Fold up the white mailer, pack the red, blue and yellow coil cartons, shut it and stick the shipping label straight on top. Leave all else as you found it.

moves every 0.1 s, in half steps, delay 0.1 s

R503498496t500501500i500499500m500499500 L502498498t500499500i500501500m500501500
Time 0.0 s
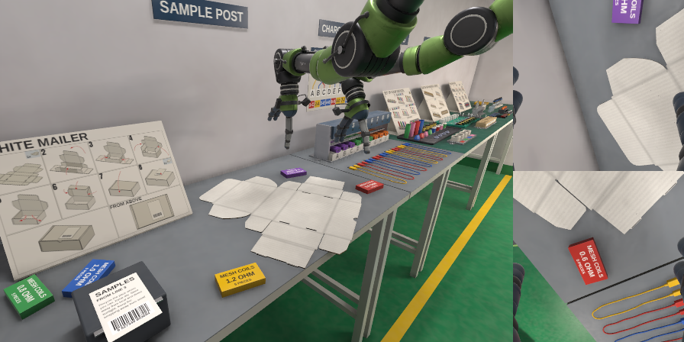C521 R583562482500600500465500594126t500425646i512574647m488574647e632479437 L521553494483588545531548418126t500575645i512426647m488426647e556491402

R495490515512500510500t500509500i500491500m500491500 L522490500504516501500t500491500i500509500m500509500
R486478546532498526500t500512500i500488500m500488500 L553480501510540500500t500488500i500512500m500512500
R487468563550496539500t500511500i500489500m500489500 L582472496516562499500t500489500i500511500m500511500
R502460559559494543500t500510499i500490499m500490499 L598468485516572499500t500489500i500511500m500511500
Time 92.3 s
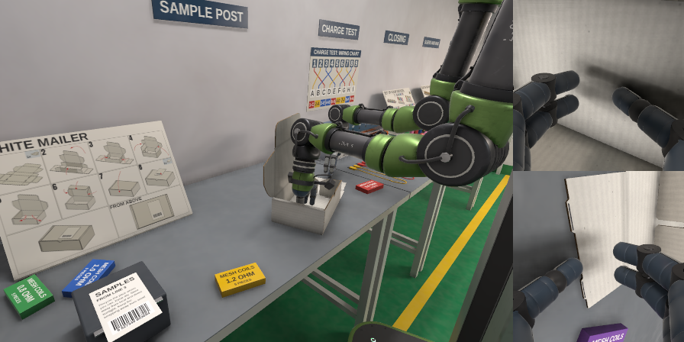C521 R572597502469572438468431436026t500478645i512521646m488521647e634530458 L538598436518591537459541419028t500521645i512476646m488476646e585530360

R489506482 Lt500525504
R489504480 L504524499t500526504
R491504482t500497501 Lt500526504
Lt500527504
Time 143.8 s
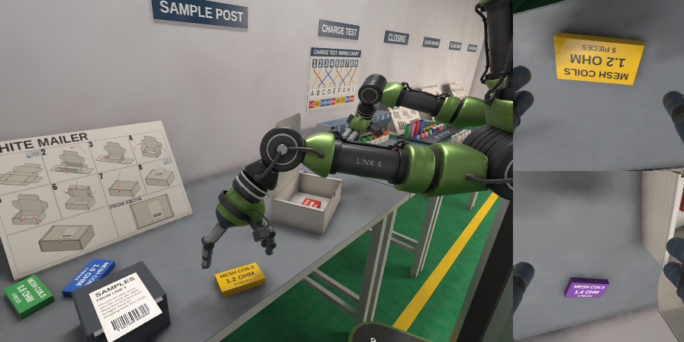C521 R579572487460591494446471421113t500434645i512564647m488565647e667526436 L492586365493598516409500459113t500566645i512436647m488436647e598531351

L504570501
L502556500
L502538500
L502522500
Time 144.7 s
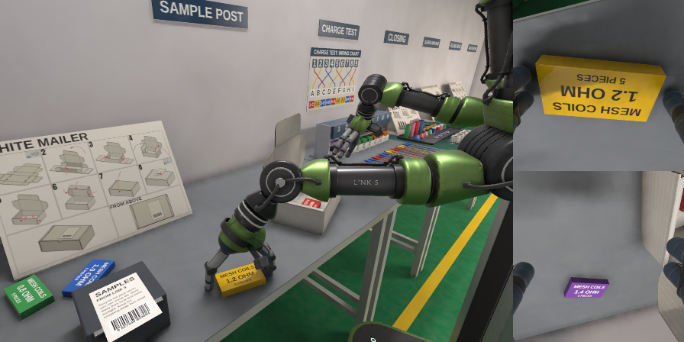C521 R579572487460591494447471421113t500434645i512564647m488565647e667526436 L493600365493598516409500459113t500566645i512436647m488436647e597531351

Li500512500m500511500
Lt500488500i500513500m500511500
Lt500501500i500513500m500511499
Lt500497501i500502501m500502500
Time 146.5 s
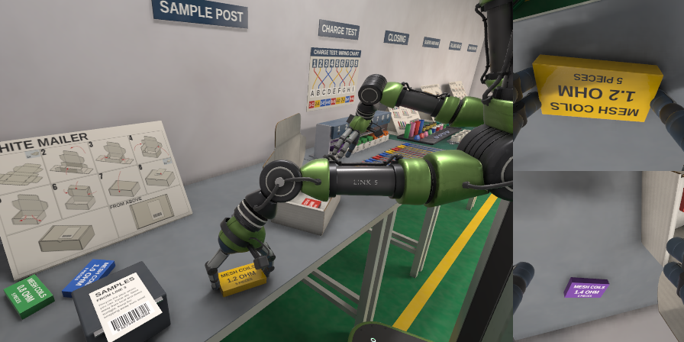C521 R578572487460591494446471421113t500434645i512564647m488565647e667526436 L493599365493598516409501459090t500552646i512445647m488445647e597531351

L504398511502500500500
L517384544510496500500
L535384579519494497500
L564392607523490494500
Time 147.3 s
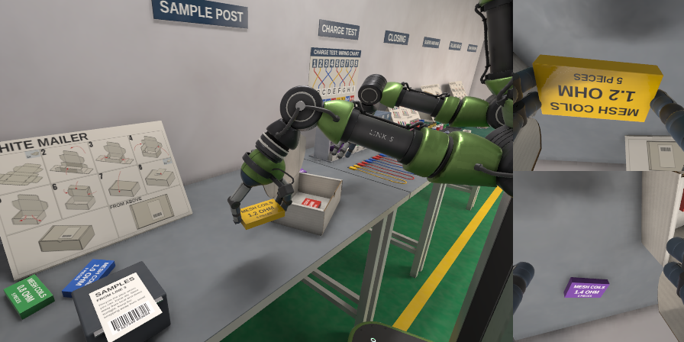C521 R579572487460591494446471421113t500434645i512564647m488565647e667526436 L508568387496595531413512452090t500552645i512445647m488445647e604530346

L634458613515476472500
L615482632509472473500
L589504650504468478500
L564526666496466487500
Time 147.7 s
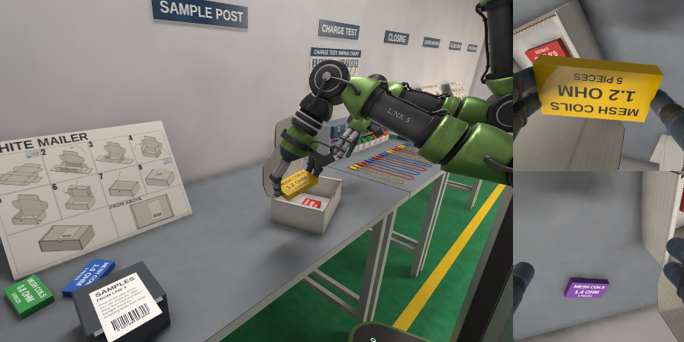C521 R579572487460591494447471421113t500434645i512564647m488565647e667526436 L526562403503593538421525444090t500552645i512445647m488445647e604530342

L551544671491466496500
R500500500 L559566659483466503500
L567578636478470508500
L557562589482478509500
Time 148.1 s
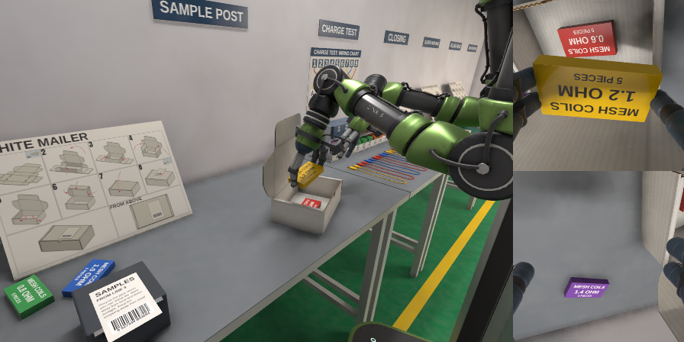C521 R578572487460591494446471421113t500434645i512564647m488565647e667526436 L537569432499594533436524427090t500552645i512445647m488445647e589531355

L536536547
hold
hold
hold
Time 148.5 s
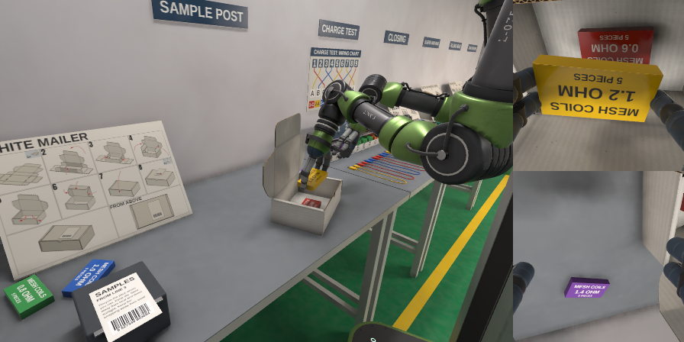C521 R579572487460591494447471421113t500434645i512564647m488565647e667526436 L542576441493596526440517422090t500552646i512445647m488445647e588531360

hold
L500532500491490503500
L502564500481482507500
L504590503474474510500
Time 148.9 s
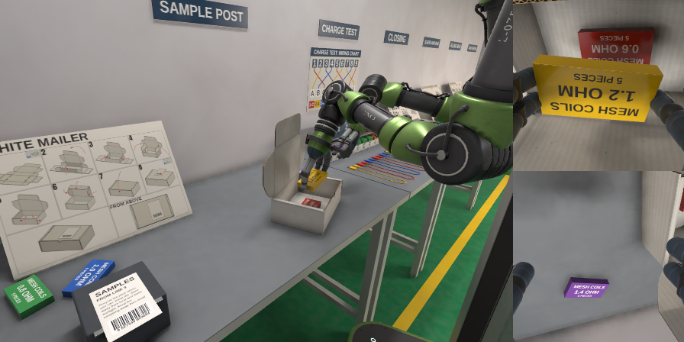C521 R578572487460591494446471421113t500434645i512564647m488565647e667526436 L542577441493596526441517421090t500552645i512445647m488445647e588531361

L504594503472472511500
L502580500480478509500
L502558498
L503532496
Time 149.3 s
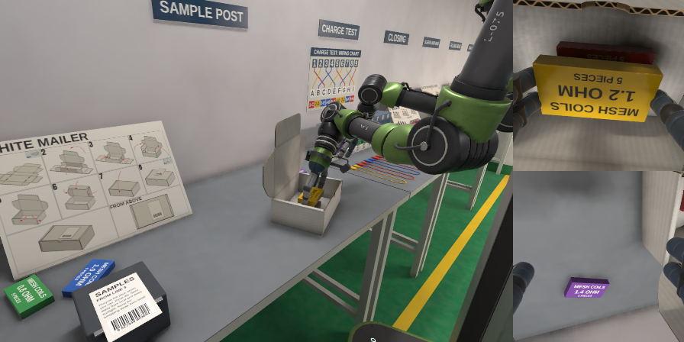C521 R579572487460591494446471421113t500434645i512564647m488565647e667526436 L542591441485598510453502412090t500552646i512445647m488445647e585529369

L503514496
hold
hold
hold
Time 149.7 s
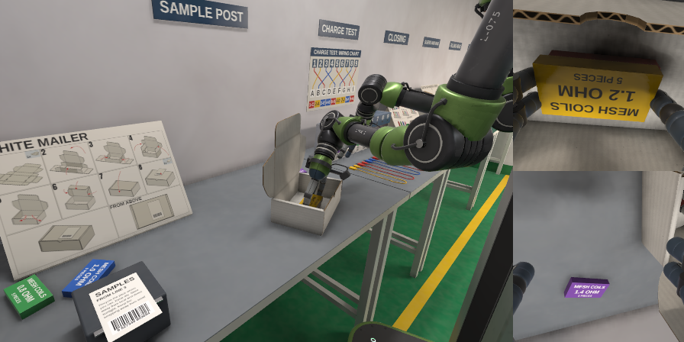C521 R579572487460591494447471421113t500434645i512564647m488565647e667526436 L542596441484598508455500411090t500552645i512445647m488445647e585529370

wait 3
L500498498
hold
hold
Lt500493500i500505500m500507500
Lt500499500i500500501m500500501
Lt500501500i500498500m500498500
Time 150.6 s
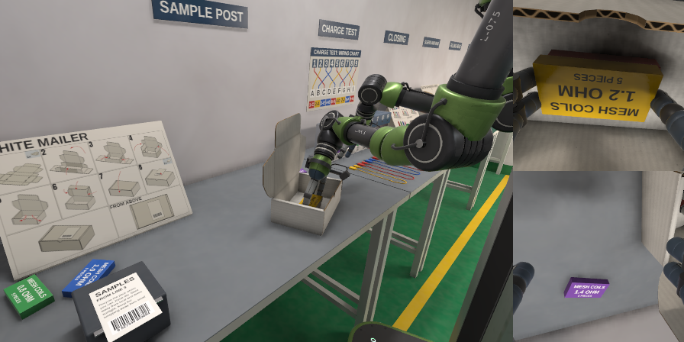C521 R578572487460591494447471421113t500434645i512564647m488565647e667526436 L542596441485598508454500411091t500553645i512444647m488444647e585529370

Lt500503500i500497500m500497500
Lt500504500i500497500m500497500
Lt500511500i500493500m500493500
Lt500511500i500493500m500493500
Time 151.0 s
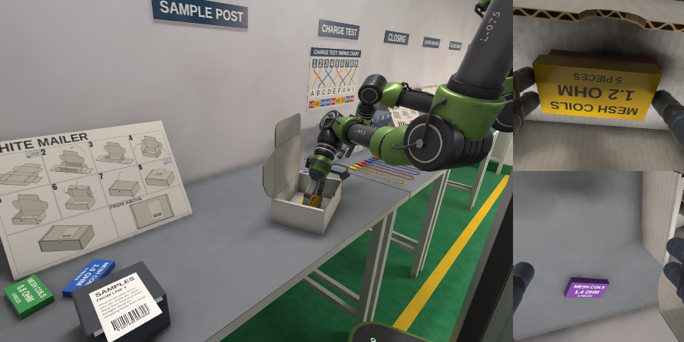C521 R578572487460591494447471421113t500434645i512564647m488565647e667526436 L542595441485598508454500411101t500558646i512440647m488440647e585529370

Li500496500m500496500
hold
hold
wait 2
L500484498502502498500
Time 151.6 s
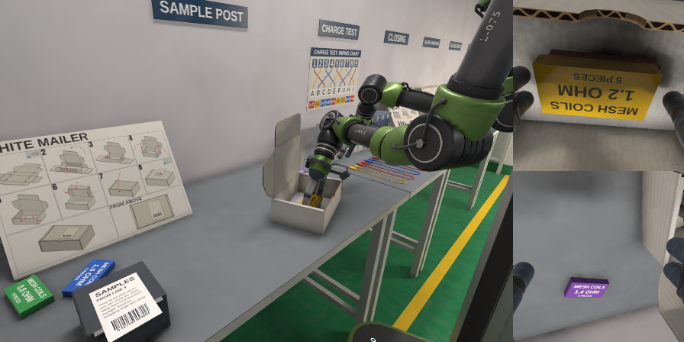C521 R578572487460591494447471421113t500434645i512564647m488565647e667526436 L542595441485598508454500411113t500566645i512436647m488436647e585529370

L500456498505506497500
L501426496513514494500
L501402494522524492500
L503396472530528491500
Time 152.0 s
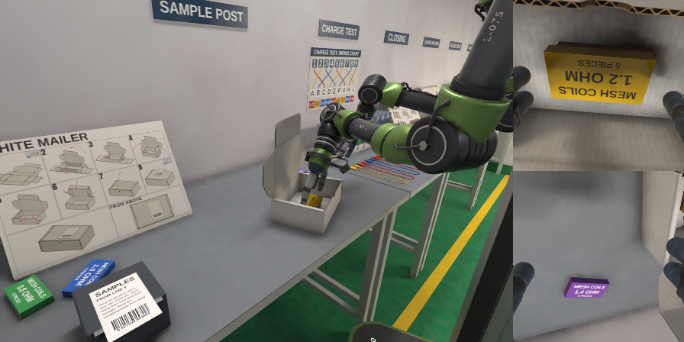C521 R578572487460591494447471421113t500434645i512564647m488565647e667526436 L542588441487598513451505413113t500566645i512436647m488436647e585529368

L505404436534528494500
L509424392531520497500
L509446355524512500500
L501464334516500501500
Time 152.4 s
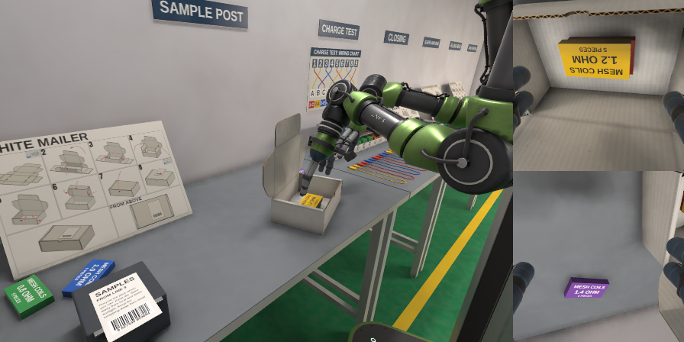C521 R578572487460591494447471421113t500434645i512564647m488565647e667526436 L543574431494595531440521423113t500566645i512436647m488436647e591531353

L486478325510488500500
L461488329508474499500
L435496338506462499500
L418504345506454501500
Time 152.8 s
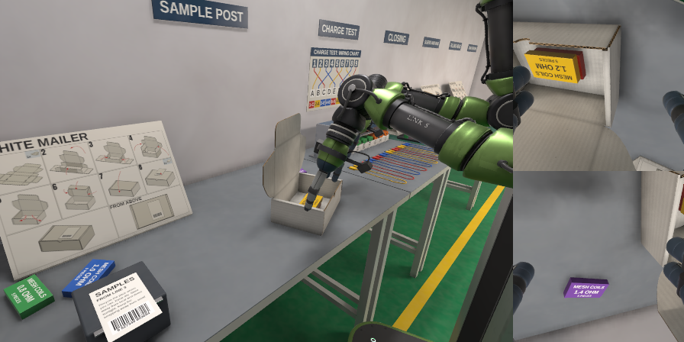C521 R579572487460591494447471421113t500434645i512564647m488565647e667526436 L540570404492592537445527421113t500566645i512436647m488436647e605528332

L411512348504448503500
L427514371504456503500
L454512415500470502500
hold
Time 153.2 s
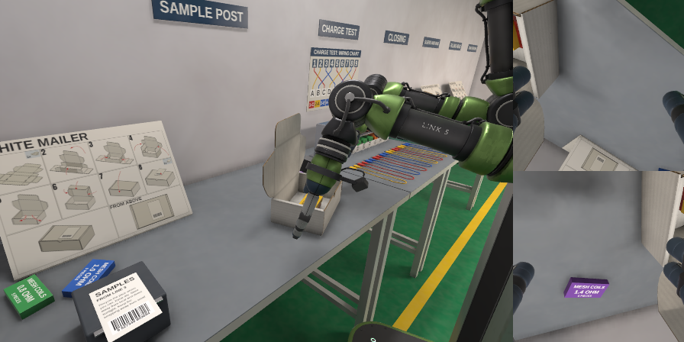C521 R579572487460591494447471421113t500434645i512564647m488565647e667526436 L527571381482591537466530411113t500566645i512436647m488436647e618526337

L492502486498494502500
hold
hold
hold
B498506495
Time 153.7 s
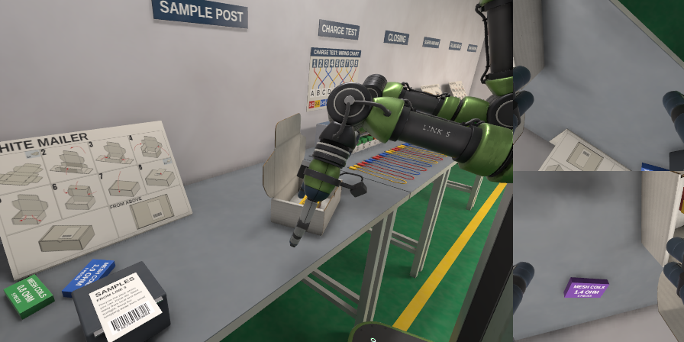C521 R579572487460591494447471421113t500434645i512564647m488565647e667526436 L525572378480591536470529409113t500566645i512436647m488436647e619526339

B495517487
B492530477
B489541469
B486550462
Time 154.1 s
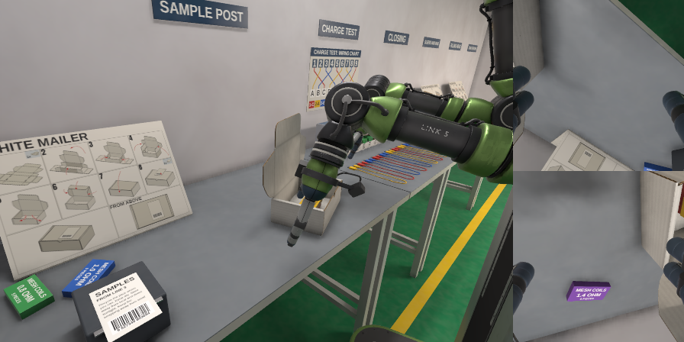C521 R581572482459591495443470423113t500434645i512564647m488565647e668526424 L523572376482591536466528411113t500566645i512436647m488436647e614526329

B484558456
B484563452
B483566449
B483565449
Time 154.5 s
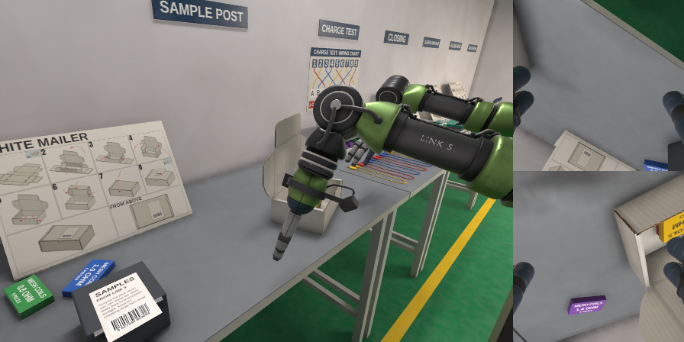C521 R587572465459591500435471430113t500434645i512564647m488565647e667526402 L517572366486591538456529415113t500566645i512436647m488436647e604526313

B484563451
B485558455
B487551461
B489542468
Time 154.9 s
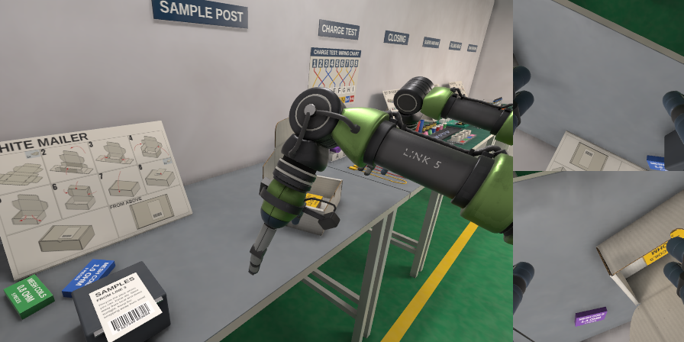C521 R591572444459591506426471440113t500434645i512564647m488565647e661526370 L508572356492591540444529422113t500566645i512436647m488436647e587526291

B491531476
B494518485
hold
hold
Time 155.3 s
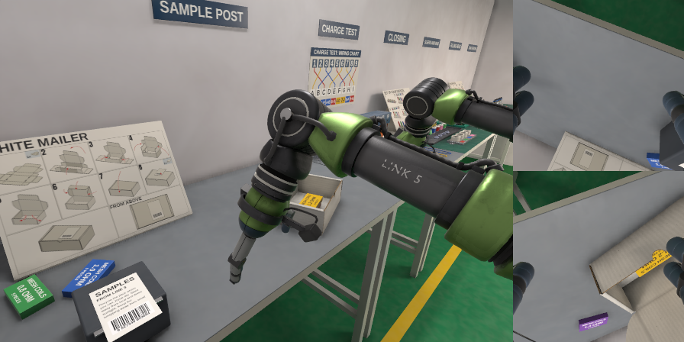C521 R592572433460591509421471445113t500434645i512564647m488565647e657526354 L503572351495591541439530427113t500566645i512436647m488436647e577526281

hold
hold
hold
hold
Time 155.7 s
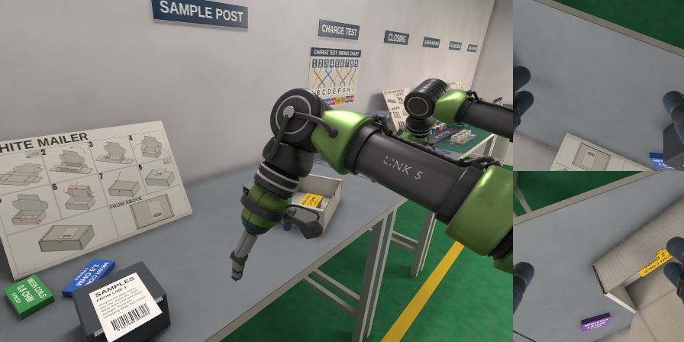C521 R593572434460591509421471446113t500434645i512564647m488565647e657526354 L504572352494591540439529426113t500566645i512436647m488436647e577526281

hold
hold
hold
L460498540503512505500t500498500i500501500m500501500
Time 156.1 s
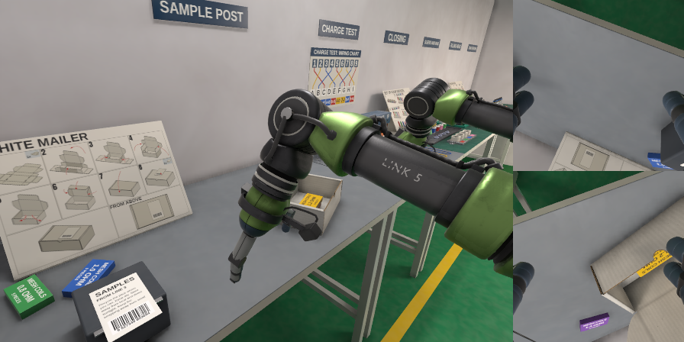C521 R593572433460591509421471445113t500434645i512564647m488565647e657526354 L503572351495591541439529426113t500566645i512436647m488436647e577526281

L416498574505524509500t500490500i500509500m500509500
L375500600506536511500t500488500i500511500m500511500
L356502602504542513500t500488500i500511500m500511500
L345506594500546514500t500488500i500511500m500511500
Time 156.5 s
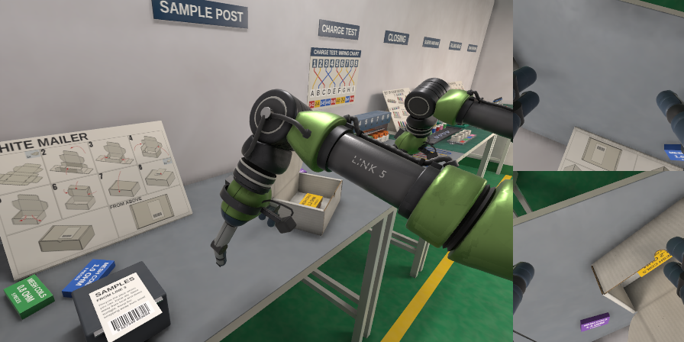C521 R593572434460591509421471445113t500434645i512564647m488565647e657526354 L494572360496590543431528434098t500558646i512443647m488443647e569529290

L339508583497548516500t500497500i500502500m500501500
L334510566493552517500t500488500i500509500m500509500
L329514549489554516500t500497500i500504500m500504500
L325520526485554518500i500504500
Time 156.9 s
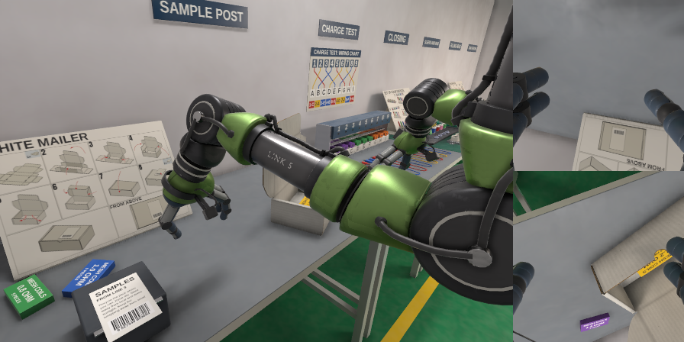C521 R593572434460591509421471445113t500434645i512564647m488565647e657526354 L468573375501591542414523454080t500548646i512451647m488450647e550531307

L324526505482554519500m500501500
L327532481480552519500
L332536460478552520500
L342542438474550520500
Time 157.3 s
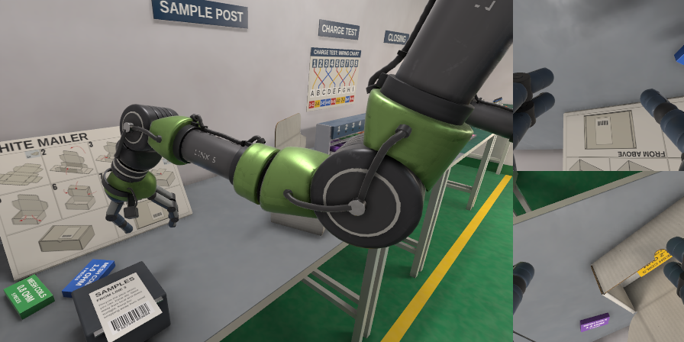C521 R593572434460591509421471445113t500434645i512564647m488565647e657526354 L440578378505594533402512481074t500545646i512454647m488454647e529526319

L359546424474546520500
L401536438481532515500
hold
L485508483
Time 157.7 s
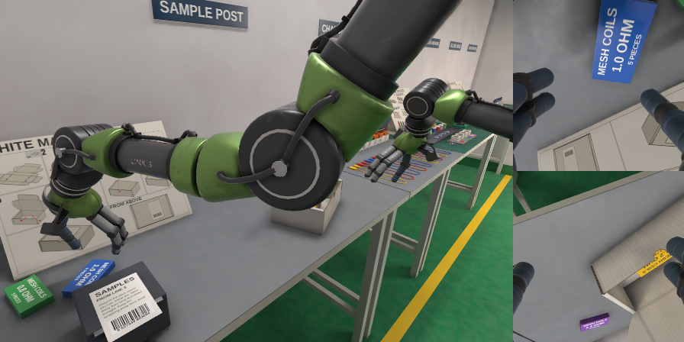C521 R592572434460591509421471445113t500434645i512564647m488565647e657526354 L415585367503598519400501508074t500546646i512454647m488454647e510517322

hold
hold
hold
hold
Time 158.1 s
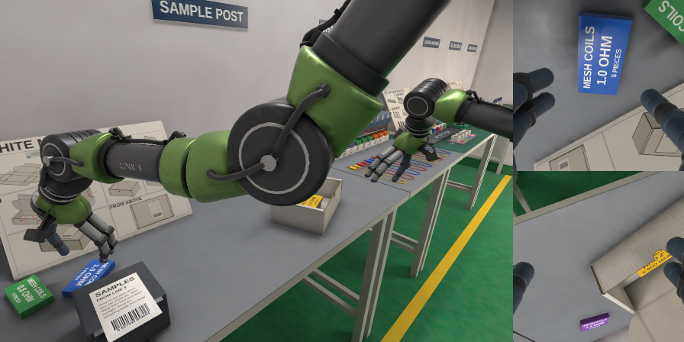C521 R593572434460591509421471445113t500434645i512564647m488565647e657526354 L414586365501598518400500509074t500546646i512454647m488454647e510517322

hold
hold
L504498501
hold
hold
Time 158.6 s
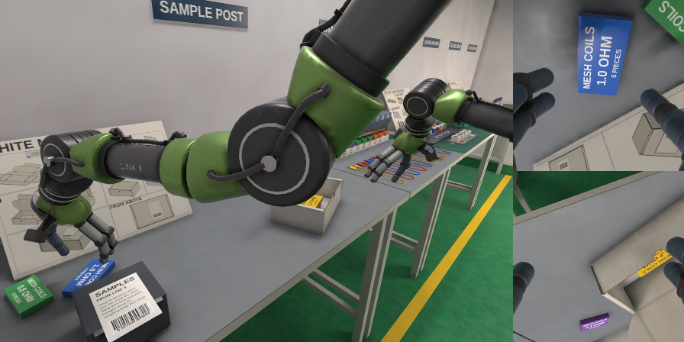C521 R592572434460591509421471445113t500434645i512564647m488565647e657526354 L414586366501598518400500509074t500546646i512454647m488454647e510517322

L502498500
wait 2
L502526500
L500554500
L502572500
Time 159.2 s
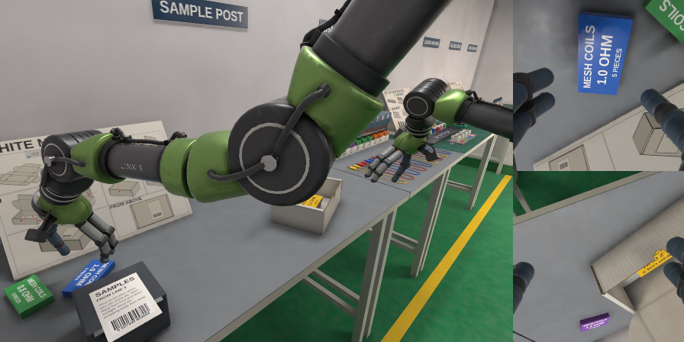C521 R593572434460591509421471445113t500434645i512564647m488565647e657526354 L414587366501598518400500509074t500546646i512454647m488454647e510517322

L500570500
L502554500
L502536498
L502518498
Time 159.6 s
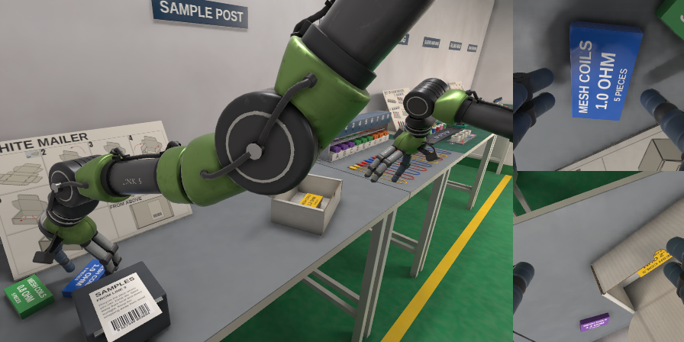C521 R592572434460591509421471445113t500434645i512564647m488565647e657526354 L414599366502598518400500509074t500546646i512454647m488454647e506514324

hold
Li500501500
hold
hold
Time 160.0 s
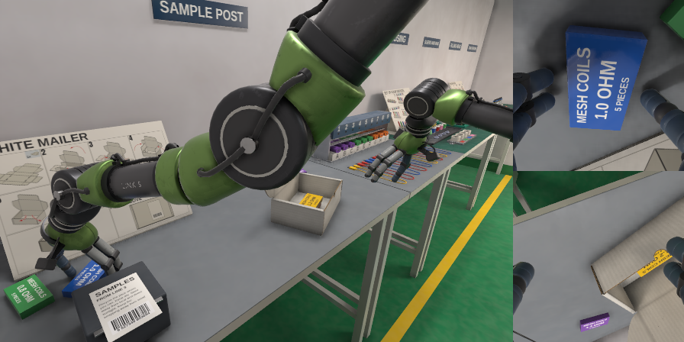C521 R593572434460591509421471445113t500434645i512564647m488565647e657526354 L414600366502598518400500509074t500546646i512455647m488454647e505514324

Lt500492500i500508500m500508500
Lt500488500i500512500m500511500
Lt500488500m500511500
Lt500488500i500512500m500512500
Lt500495500i500512500m500511500
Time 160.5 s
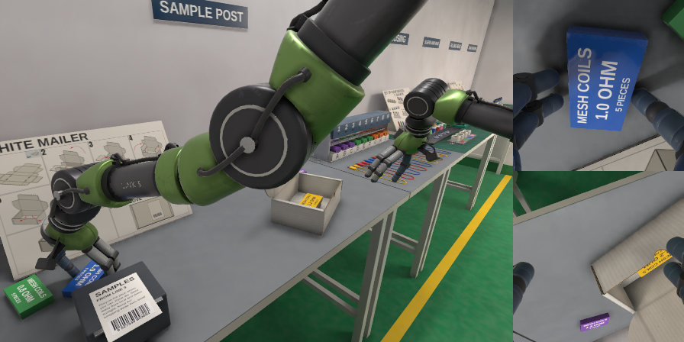C521 R593572434460591509421471445113t500434645i512564647m488565647e657526354 L414600366502598518400500509054t500534646i512461647m488465647e505514324

Lt500500499i500512500m500501500
Lt500496499i500499500m500504499
Lt500489498i500500499m500507498
Lt500484496i500504499m500511497
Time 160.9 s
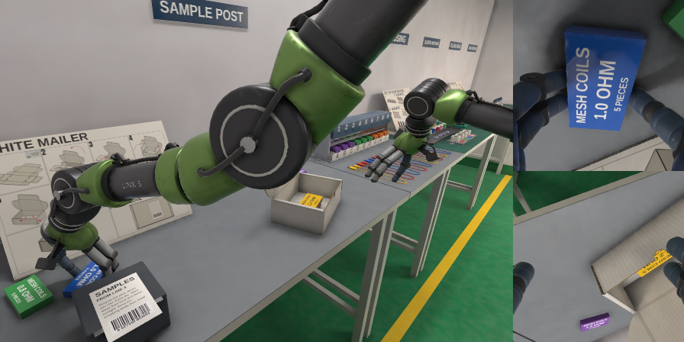C521 R593572434460591509421471445113t500434645i512564647m488565647e657526354 L414600366502598518400500509049t500534645i512467647m488467647e505514324

Lt500485496i500506499m500512497
Li500508499m500513497
Lt500487497m500514497
hold
hold
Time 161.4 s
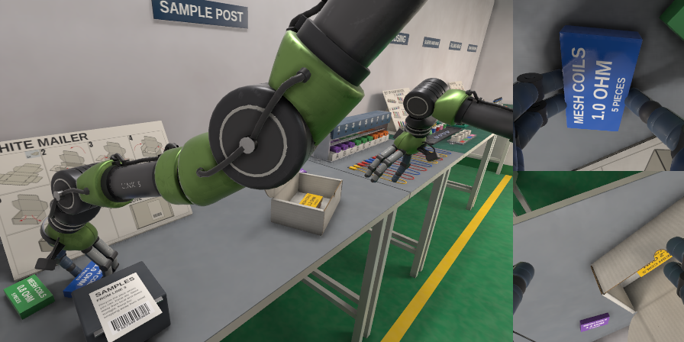C521 R593572434460591509421471445113t500434645i512564647m488565647e657526354 L414600366501598518400500509047t500530645i512466646m488466647e505514324

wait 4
L504490499
L504472499
L502442500
L502412500
L509388520504494501500
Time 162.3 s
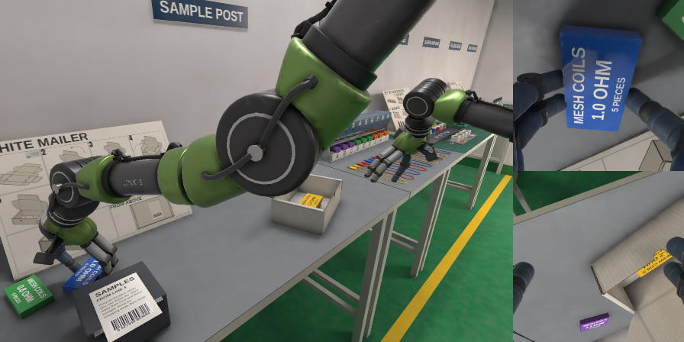C521 R592572434460591509421471445113t500434645i512564647m488565647e657526354 L414596366501598518400500509047t500530645i512466646m488466647e507515323

L525378551514484499500
L553378580523470498500
L586390590530460493500
L618406582532454489500
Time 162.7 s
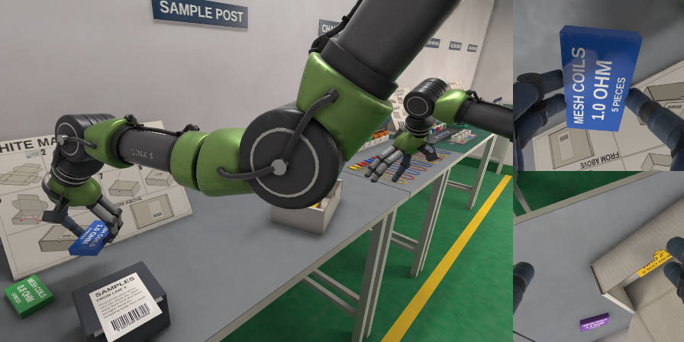C521 R592572434460591509421471445113t500434645i512564647m488565647e657526354 L420575376499596527400500496047t500530645i512466646m488466647e516520323

L643424562533450488500
L662444537529448485500
L673464510525448482500
L676482482522448480500
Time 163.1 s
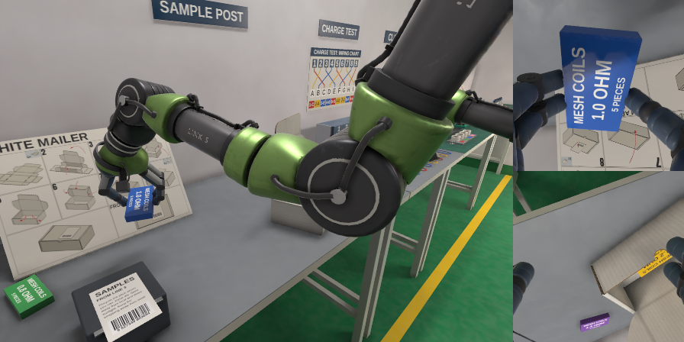C521 R593572434460591509421471445113t500434645i512564647m488565647e657526354 L444564385495591542406510469047t500530645i512466646m488466647e533527318

L676498460518450479500
L671508439512452480500
L664518421506456479500
L656524408502460480500
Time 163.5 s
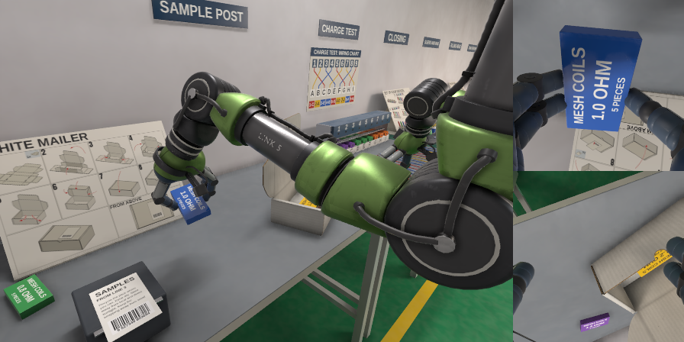C521 R593572434460591509421471445113t500434645i512564647m488565647e657526354 L472564377492587548419523446047t500530645i512466646m488466647e554531305

L648530398496464479500
L641534391491470480500
L636538384489472480500
L611532400489480484500
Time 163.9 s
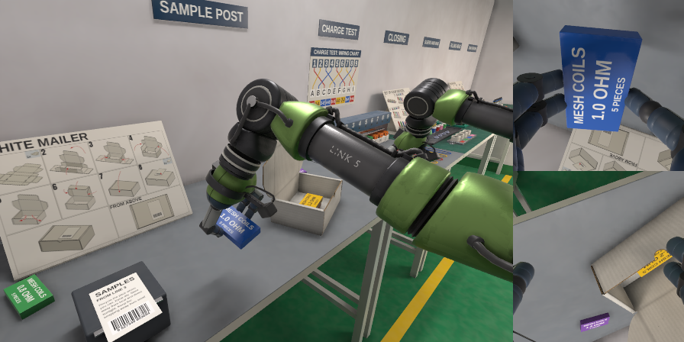C521 R593572434460591509421471445113t500434645i512564647m488565647e657526354 L492568363492589545432528432047t500530645i512466646m488466647e567530292

L573522434492488488500
hold
hold
hold
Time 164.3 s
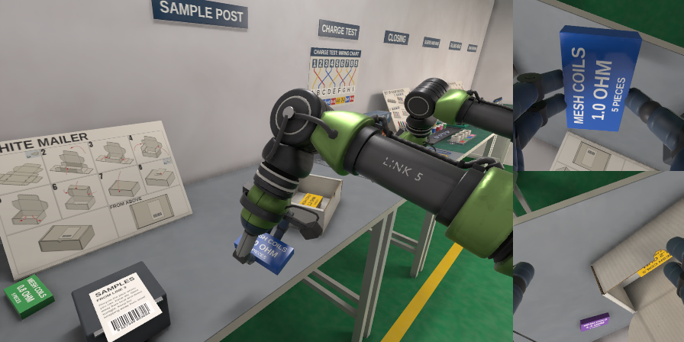C521 R593572434460591509421471445113t500434645i512564647m488565647e657526354 L504572352494591541439529427047t500530645i512466646m488466647e577526281

hold
hold
hold
R500494498 L500494498
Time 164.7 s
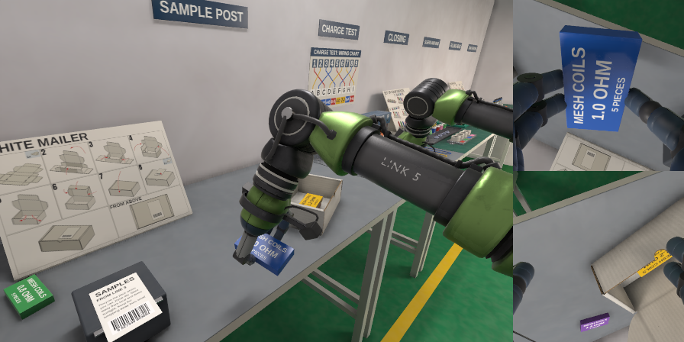C521 R593572434460591509421471445113t500434645i512564647m488565647e657526354 L504572352495591541439529427047t500530645i512466646m488466647e577526281

R500482498e500484500 L500482498e500484500
R500464500e500466500 L500464500e500466500
R500446500e500450500 L500446500e498450500
R502434500e498444502 L500434500e498444500
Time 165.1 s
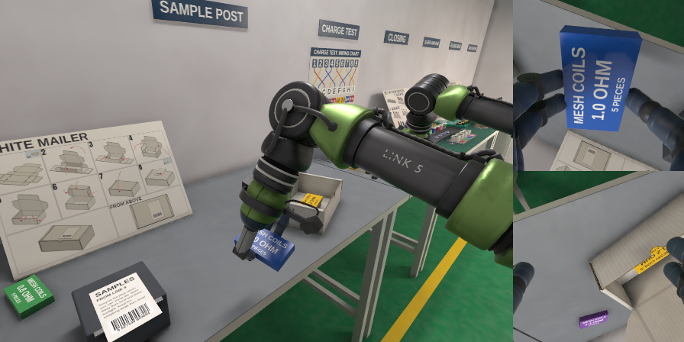C521 R593567434460591509421471445113t500434645i512564647m488565647e657522354 L503567352495591541439529427047t500530645i512466646m488466647e577522281

R502434498e500444500 L500434498e498444500
R502440498e500444500 L500438498e500444500
R500444500e500444500 L502444500e500444500
R500450500e500444500 L502448500e500444498
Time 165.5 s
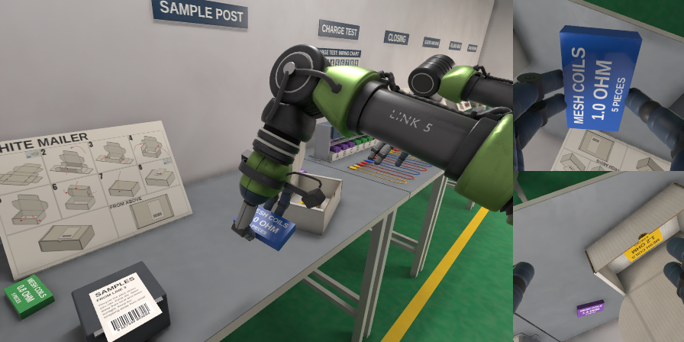C521 R593558434460591509421471445113t500434645i512564647m488565647e657515355 L503558352495591541439529427047t500530645i512466646m488466647e577515281

R500460500e500446500 L502460500e500446498
hold
hold
hold
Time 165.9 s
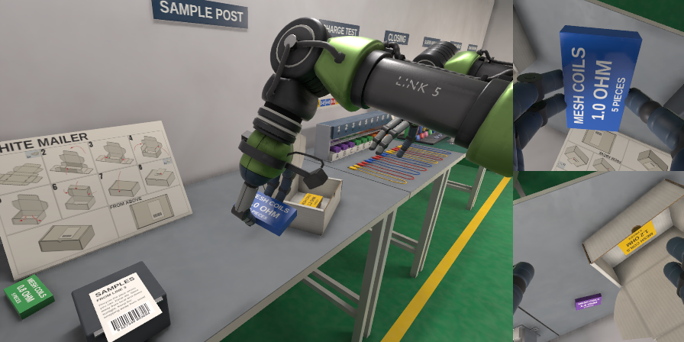C521 R593552434460591509421471445113t500434645i512564647m488565647e657506354 L504552352495591541439529427047t500530645i512466646m488466647e577507281

hold
B500499501
B498493504
B496482509
B493469515
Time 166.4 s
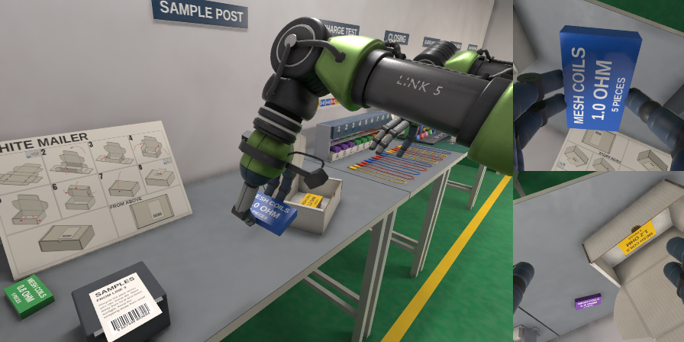C521 R593552434460591509422471445113t500434645i512564647m488565647e657506355 L504552352495591541439529426047t500530645i512466646m488466647e578506281

B491458521
B489449525
B488443529
B487438531
